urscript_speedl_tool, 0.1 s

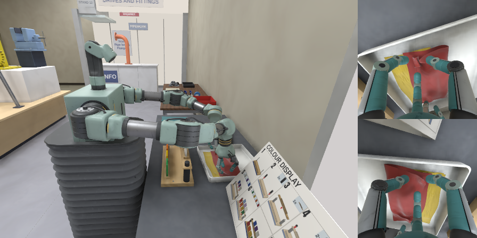R 251 571 748, 12 99 1, -93 11 35, 42, tips 0 -29 147, 25 15 147, -25 14 147. L 243 570 948, 12 99 1, 93 -12 35, 42, tips 0 29 147, 25 -15 147, -25 -14 147. Base. Camera 617, 1 37 93, 100 -1 0

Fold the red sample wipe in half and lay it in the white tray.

speedl(in_tool([-0.005, -0.001, -0.089, -0.06, 0.04, 0.12]), a=5) # right
rq_move(178) # right
set_thumb([0.000, 0.000, 0.000]) # right
set_index([0.000, 0.000, 0.000]) # right
set_middle([0.000, 0.000, 0.000]) # right
speedl(in_tool([-0.003, 0.004, -0.086, 0.10, 0.04, -0.17]), a=5) # left
rq_move(179) # left
set_thumb([0.000, 0.000, 0.000]) # left
set_index([0.000, 0.000, 0.000]) # left
set_middle([0.000, 0.000, 0.000]) # left
set_base([0.000, 0.000, 0.00])
